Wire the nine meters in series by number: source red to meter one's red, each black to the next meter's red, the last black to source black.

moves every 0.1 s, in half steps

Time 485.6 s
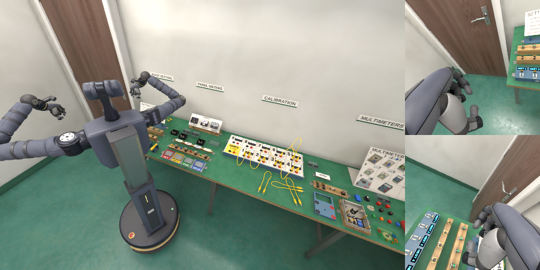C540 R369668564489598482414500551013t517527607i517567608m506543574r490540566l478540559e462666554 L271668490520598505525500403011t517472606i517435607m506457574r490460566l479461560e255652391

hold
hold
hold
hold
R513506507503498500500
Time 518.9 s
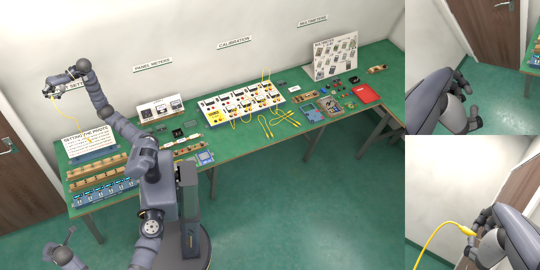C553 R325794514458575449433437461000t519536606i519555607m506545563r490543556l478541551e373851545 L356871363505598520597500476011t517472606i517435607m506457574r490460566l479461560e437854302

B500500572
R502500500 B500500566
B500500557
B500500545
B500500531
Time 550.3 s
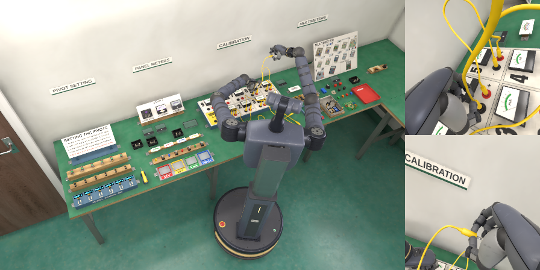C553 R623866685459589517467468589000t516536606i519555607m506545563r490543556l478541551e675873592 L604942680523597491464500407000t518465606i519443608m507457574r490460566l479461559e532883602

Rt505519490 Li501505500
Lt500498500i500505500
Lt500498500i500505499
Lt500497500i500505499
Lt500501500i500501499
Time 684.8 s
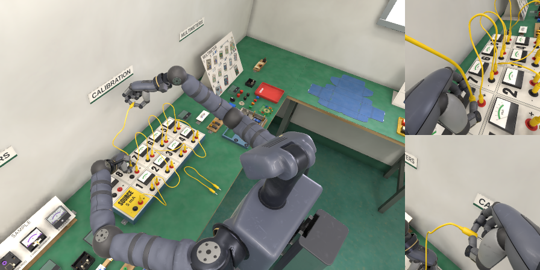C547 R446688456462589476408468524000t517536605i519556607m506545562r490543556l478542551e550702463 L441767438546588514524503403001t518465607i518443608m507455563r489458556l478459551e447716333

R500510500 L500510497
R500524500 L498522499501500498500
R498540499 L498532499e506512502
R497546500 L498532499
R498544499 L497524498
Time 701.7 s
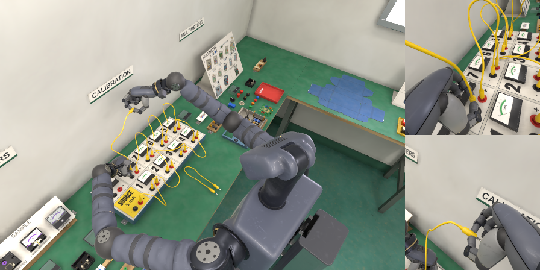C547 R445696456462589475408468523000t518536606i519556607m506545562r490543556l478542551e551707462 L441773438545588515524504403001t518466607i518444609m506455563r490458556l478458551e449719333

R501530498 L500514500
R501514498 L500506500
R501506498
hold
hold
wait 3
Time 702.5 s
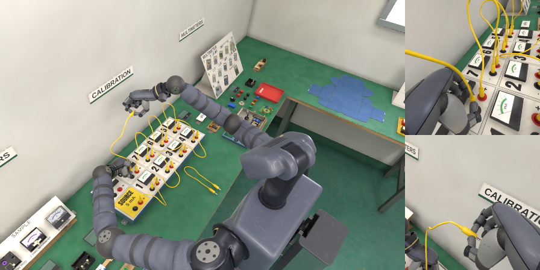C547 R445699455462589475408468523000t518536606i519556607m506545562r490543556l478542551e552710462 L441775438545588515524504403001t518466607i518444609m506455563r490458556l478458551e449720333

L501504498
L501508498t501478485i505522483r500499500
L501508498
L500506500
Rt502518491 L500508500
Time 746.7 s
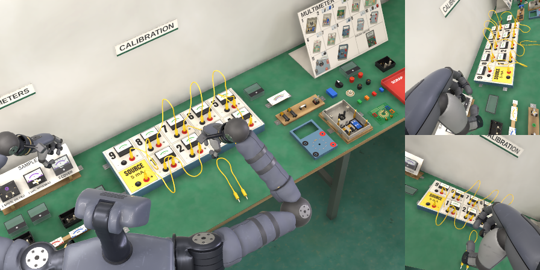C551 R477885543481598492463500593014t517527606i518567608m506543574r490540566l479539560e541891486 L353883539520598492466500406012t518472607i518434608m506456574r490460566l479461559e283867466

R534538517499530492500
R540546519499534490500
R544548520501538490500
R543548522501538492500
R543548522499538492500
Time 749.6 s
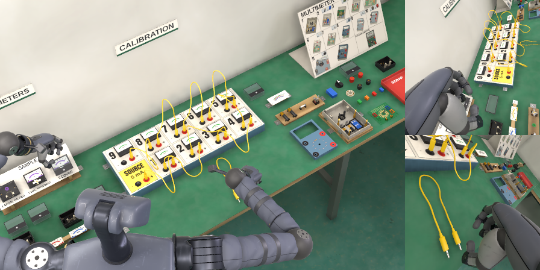C551 R507961558500600500548500588014t517527606i518567608m506543574r490540566l479539560e541910469 L353883539520598492466500406012t518472607i518434608m506456574r490460566l479461559e283867466

R500514502
R498528502500496500500
R498546502500494502500
R498554502498494502500
R498548500500496500500
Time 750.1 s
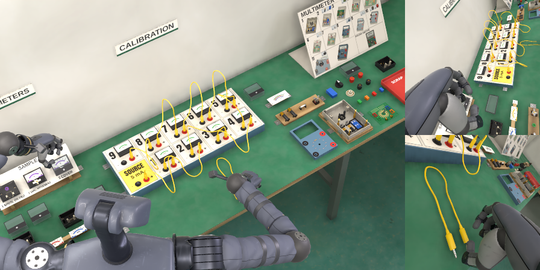C551 R506971559499600499545501589014t517527606i518567608m506543574r490540566l479539560e540913469 L353883539520598492466500406012t518472607i518434608m506456574r490460566l479461559e283867466

R500534500
R500526500500498500500
R500520500
R500516500
R500512500
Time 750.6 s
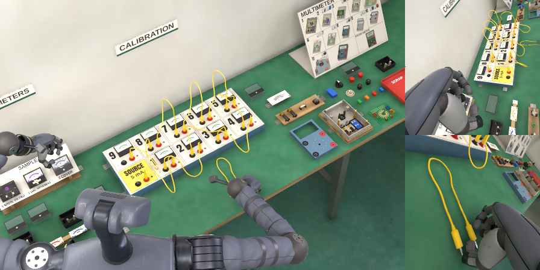C551 R506977559500600500544501590014t517527606i518567608m506543574r490540566l479539560e538916468 L353883539520598492466500406012t518472607i518434608m506456574r490460566l479461559e283867466

hold
hold
Rt500504500i500496500
Ri500495500
Rt500504500i500495500
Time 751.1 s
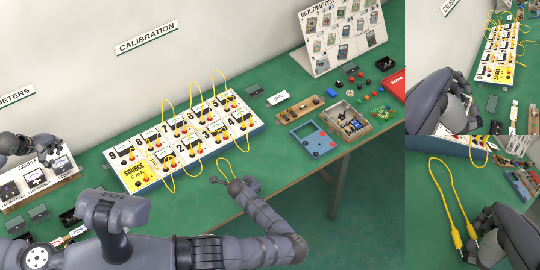C551 R506977559500600500544500590009t517530606i518563607m507543574r490540566l479539560e538916468 L353883539520598492466500406012t518472607i518434608m506456574r490460566l479461559e283867466

Rt501503500i501495500
Ri501495500
Rt500498500i500499500
Rt500506497i501494497m500500499r500500499l500500499
Rt501514493i502487492m500500497r500500497l500500497
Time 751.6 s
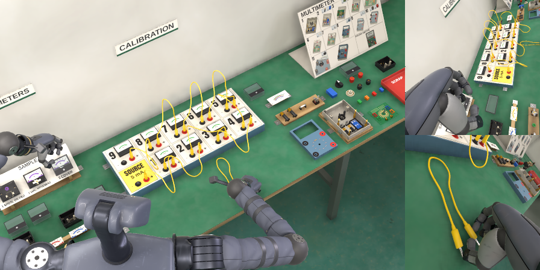C551 R506977559500600500544500590006t517531606i518560607m507543574r490540566l479539560e538916468 L353883539520598492466500406012t518472607i518434608m506456574r490460566l479461559e283867466

Rt503522488i504480487
R500500500t503518490i504484490m500500497r500500497l501500497
Rt503519490i504482490m500500497r500500497l501501498
Rm500500497l501501498
Ri504482488m500500497r500500497l500500498
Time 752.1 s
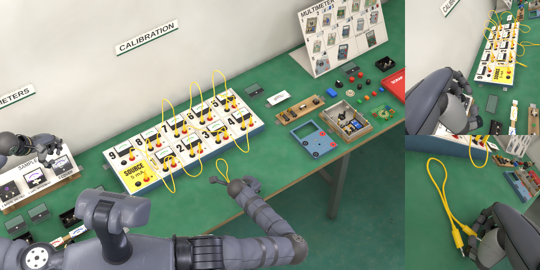C551 R506977559500600500544500590000t518536605i519556607m507544568r490540561l479540555e538916468 L353883539520598492466500406012t518472607i518434608m506456574r490460566l479461559e283867466

Rt502518488m500500497l500500498
R500498500m500500497r500501497l500500498
R500492500
R500476500t503518489m500500497r500501498l500501498
R500458500502498500500
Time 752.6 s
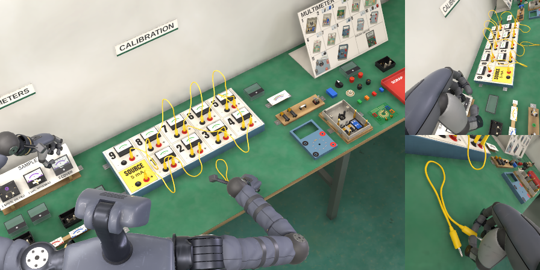C551 R506974559500600500544500590000t517537605i519556607m507544564r490541558l478541552e539915468 L353883539520598492466500406012t518472607i518434608m506456574r490460566l479461559e283867466

R500434500504496501500
R500414500506494501500i504481487m500501499r500501499l500501499
R500398498506492501500e529450498
R500392498506492503500
R500388498508490503500
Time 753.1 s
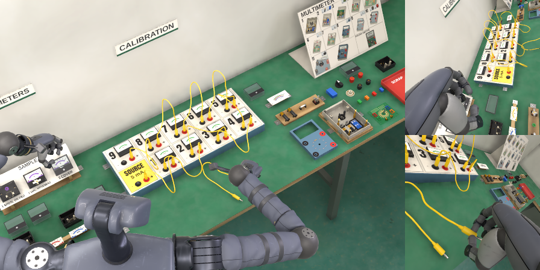C551 R506949559498600505538496592000t518537605i519556607m507545563r490542556l478542551e545905467 L353883539520598492466500406012t518472607i518434608m506456574r490460566l479461559e283867466

R496388499508490503500
R490390501510488503500
R484392502512484504500
R479392503514482504500
R475392503516480504500
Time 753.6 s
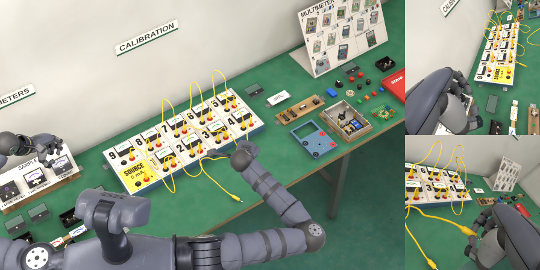C551 R502920560494599516525486596000t518537605i519556607m507545563r490542556l478542551e549895467 L353883539520598492466500406012t518472607i518434608m506456574r490460566l479461559e283867466

R473392503516480504500
R473392505515480506500
R473394505515480506500e498478518
R473394505515480506500e497480520
R471394504516480504500
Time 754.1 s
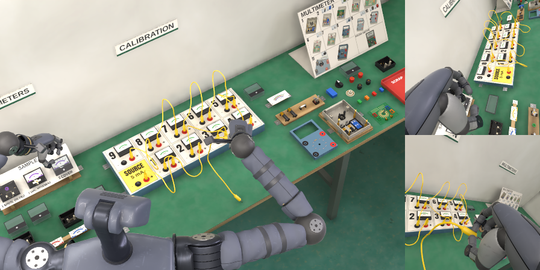C551 R496894561487595527510475596000t518537605i519556607m507545563r490542556l478542551e549889470 L353883539520598492466500406012t518472607i518434608m506456574r490460566l479461559e283867466

R469394504516480504500
R465398507517480506500
R459402509517480506500
R448406509518478504500
R440408510518478504500
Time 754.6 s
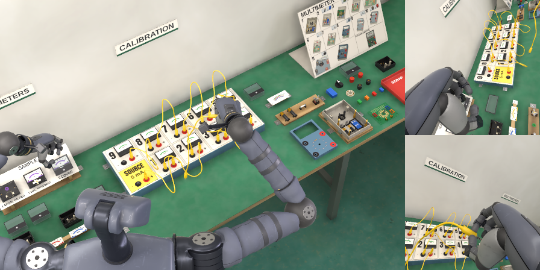C551 R483864563476589538491459591000t518537605i519556607m507545563r490542556l478542551e544887483 L353883539520598492466500406012t518472607i518434608m506456574r490460566l479461559e283867466

R438410512517478506500
R438410514517478506500
R436412514516480504500
R434416513516482504500t502517489i504481485r499501499
R429420515512486504500
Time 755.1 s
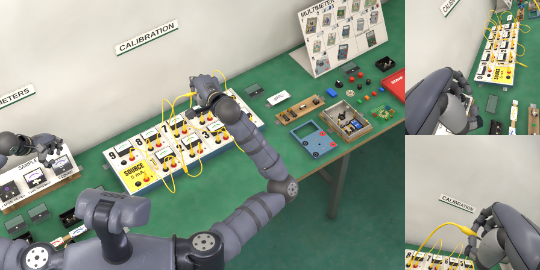C551 R465841567464582545477446581000t518537605i519556607m507545563r490543556l478542551e532880501 L353883539520598492466500406012t518472607i518434608m506456574r490460566l479461559e283867466

R425422516510490503500
R419424516508492503500
R419426516508492503500
R419426516508492503500
R421426516508492503500
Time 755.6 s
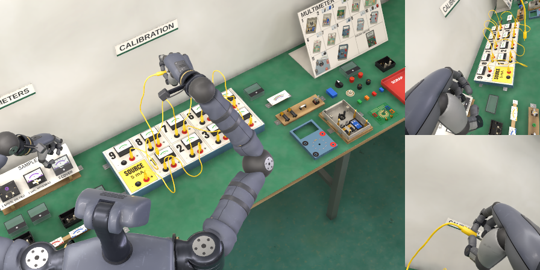C551 R444820572459578547472441575000t518537605i519556607m507545563r489543556l478542551e514866514 L353883539520598492466500406012t518472607i518434608m506456574r490460566l479461559e283867466

R423428516508492503500
R429436515508494503500
R446450511506496503500
R465468507504496503500
R486484502
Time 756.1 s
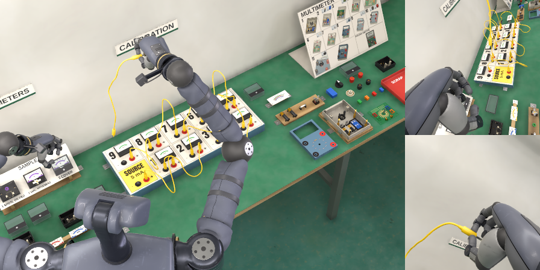C551 R429808575455576548469437571000t518537605i519556607m507545563r489543556l478542551e499854519 L352883539520598492466500406012t518472607i518434608m506456574r490460566l479461559e283867466

hold
hold
R502498500
hold
hold
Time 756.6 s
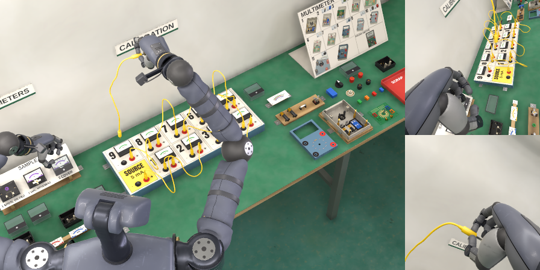C551 R429807575455575548470437571000t518537605i519556607m507545563r489543556l478542551e499854519 L353883539520598492466500406012t518472607i518434608m506456574r490460566l479461559e283867466

hold
hold
hold
hold
L513500510498500498500
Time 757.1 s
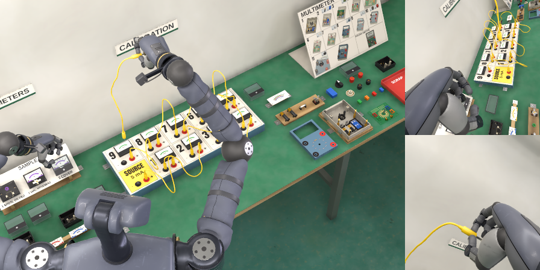C551 R429807575455575548470437571000t518537605i519556607m507545563r489543556l478542551e499854519 L353883539520598492466500406012t518472607i518434608m506456574r490460566l479461559e283867466

L527502522499498494500
L549504541497496490500
L567506555496494485500
Rt502517490 L580506565496494483500
L584508568496494483500
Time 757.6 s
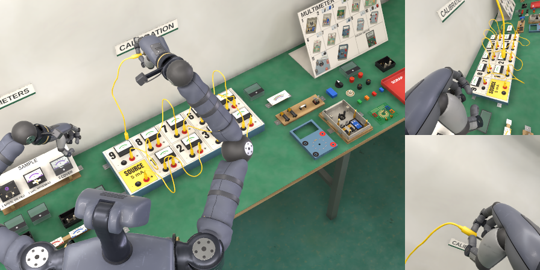C551 R429807575455575548470437571000t518537605i519556607m507545563r489543556l478542551e499854519 L369884552531594490469500405012t518472607i518434608m506456574r490460566l479461559e289867480

L584508568496494483500
L584506568494492481500e553502570
L580506565494492481500e552500561
L573506558498494484500
L557506544500496488500
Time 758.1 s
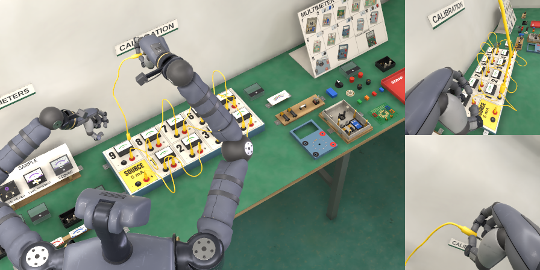C551 R429807575455575548470437571000t518537605i519556607m507545563r489543556l478542551e499854519 L389885568545588488474500403012t518472607i518434608m506456574r490460566l479461559e303868498

L536504529499496492500
L516498514
hold
L500498500
hold
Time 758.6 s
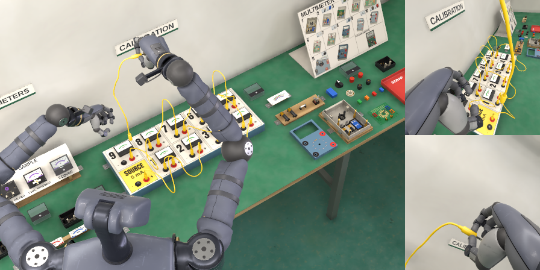C551 R429807575455575548470437571000t518537605i519556607m507545563r489543556l478542551e499854519 L394886572548587488476500403012t518472607i518434608m506456574r490460566l479461559e307869502

hold
R502500500
hold
hold
hold
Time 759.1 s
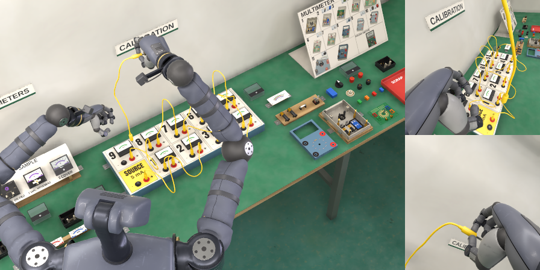C551 R429807575455575548470437571000t518537605i519556607m507545563r489543556l478542551e499854519 L394886572548587488476500403012t518472607i518434608m506456574r490460566l479461559e307869502

hold
hold
hold
hold
hold
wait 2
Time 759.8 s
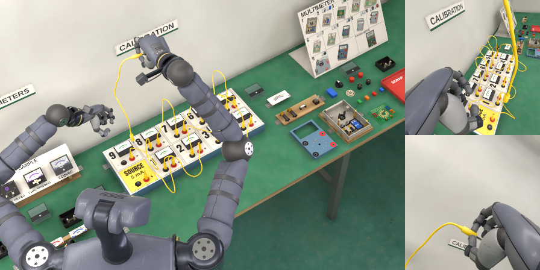C551 R429807575455575548470437571000t518537605i519556607m507545563r489543556l478542551e499854519 L394886572548587488476500403012t518472607i518434608m506456574r490460566l479461559e307869502

hold
hold
Rt503517491i505481484 L511506495
L523512491502500498500
L542522485
L553528481504500499500
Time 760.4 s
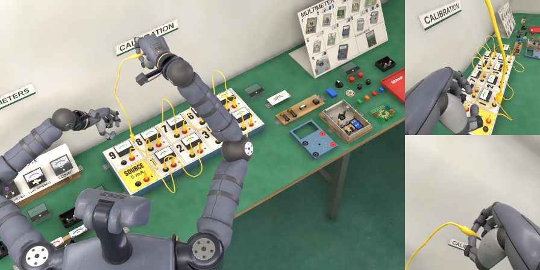C551 R429807575455575548470437571000t518536605i519556607m507545563r489543556l478542551e499854519 L400889570549586489476501403012t518472607i518434608m506456574r490460566l479461559e308870503

L555528481
L548520484
L540512489
L532506490
L521504493e509496507
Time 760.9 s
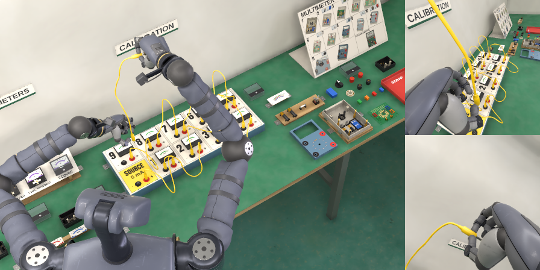C551 R429807575455575548470437571000t518536605i519556607m507545563r489543556l478542551e499854519 L411893566549586490476503403012t518472607i518434608m506456574r490460566l479461559e313872507

L513502496502500500500e504494503
L506500499
hold
hold
hold
L502500500
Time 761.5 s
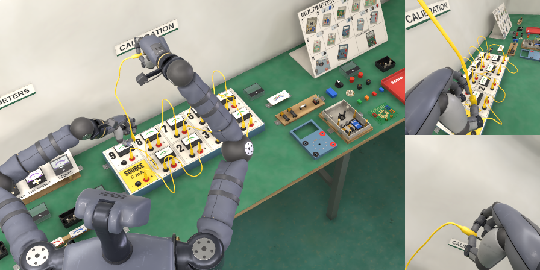C551 R429807575455575548470437571000t518536605i519556607m507545563r489543556l478542551e499854519 L413893566549587491476504403012t518472607i518434608m506456574r490460566l479461559e314871507

L504498501t500496500i500504500
Lt500495500i500505500
Li500505500
Li500505500
Li501505500
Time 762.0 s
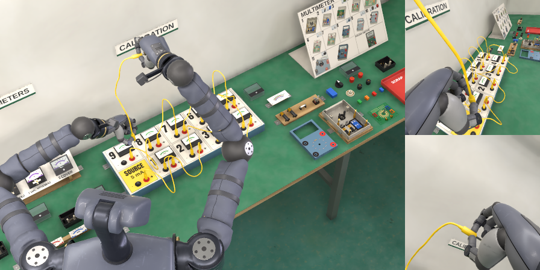C551 R429807575455575548470437571000t518536605i519556607m507545563r489543556l478542551e499854519 L413893566549587491476504403005t518467607i518439608m506456574r490460566l479461559e315871508

Lt500499500i501505500
Lt500498500i501505500
Lt500497498i500504498
Lt501489493i502511493m500500498r500500497l500500498
Lt503481488i504517487m500500497
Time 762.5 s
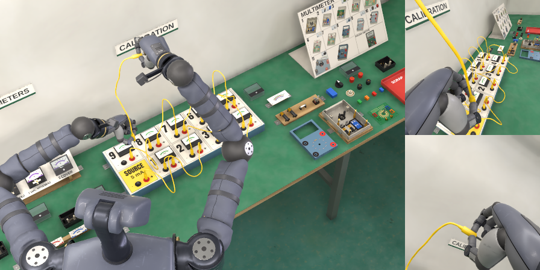C551 R429807575455575548470437571000t518536605i519556607m507545563r489543556l478542551e499854519 L413893566549587491476504403001t517466606i519443608m506456574r490460566l479461559e314871508

Lt503479487i504519486m500500497r500500497l501500497
Lt503477486i504521485m500500497r500500497l501499497
Lm500500497r500500497
Lm500500497r500500497l500500498
Lm500500497r500500497l500500498
R500502498 L500502498
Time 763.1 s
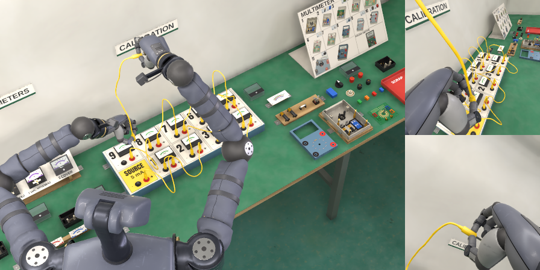C551 R429807575455575548470437571000t518536605i519556607m507545563r489543556l478542551e499854519 L413893566549587491476504403001t518465607i519444609m506456568r490460560l479460554e314871508

R501512492498498498500 L503512492i505521484m500500497r500499497l500499498
R504528484494498497500 L506524483
R510550473492496499500e531528494 L510542471500500502500m500500497l500499498
R513568465488496498500 L511558461
R515580460486494498500 L514568455500500502500m500499498r499499499l500499499
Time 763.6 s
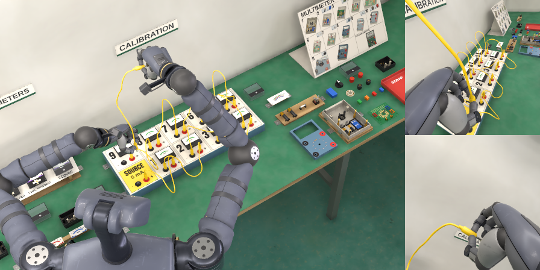C551 R431817570455578543467441574000t518536605i519556607m507545563r489543556l478542551e505860518 L415902561548587491476503403001t518465607i518444609m506456564r491459557l478459552e313875507

R514584457484494498500 L514572455499500504500
R511586465484494496500 L511576461e495532493
R507588475484494496500 L508578471r500498499e499534494
R504588484484494496500t502516492 L504580484e497540492
R503588494484494496500 L503582492e499542492
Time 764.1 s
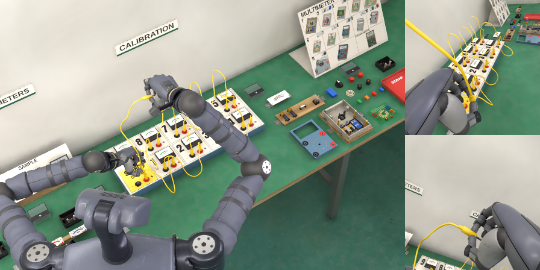C551 R434840561456585530462452579000t518536605i519556607m507545563r489543556l478542551e513874515 L417922552547588491476503403001t518465607i518444609m506455563r490457556l478458551e312885505

R502588498484492498500 L503580496
R502590500484494498500 L501580496
R502584498484494496500 L501578496502500500500
R500578498484494496500 L501572496
R500560498488496498500 L501554496
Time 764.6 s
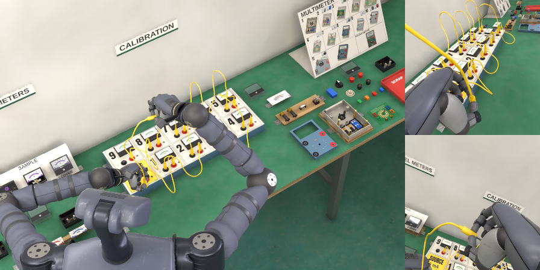C551 R434863560457589515456465583000t518536605i519556607m507545563r489543556l478542551e517887511 L418943551547588491476503403001t518465607i518444609m506455563r490457556l478458551e313896502

R500540498492498499500 L500534498
R500518498 L500516500
hold
R500500500
hold
hold
